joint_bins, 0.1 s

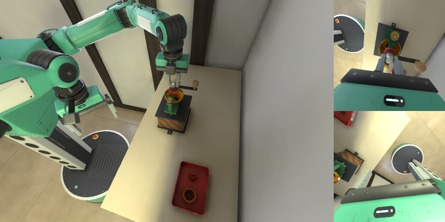R joints 144 35 -121 123 -51 74 125, 421 -134 1080, 0 0 -100, -82 -57 0, 110. L joints 104 21 -89 78 101 -99 -41, 656 77 1054, -1 0 -100, 99 -14 -1, 25. Torso joints 554. Base. Camera 688 -378 1474, -9 60 -80, 100 7 -6

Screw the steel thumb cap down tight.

128 128 128 128 128 128 128 255 127 128 130 128 127 127 109 0 128 128 128 128
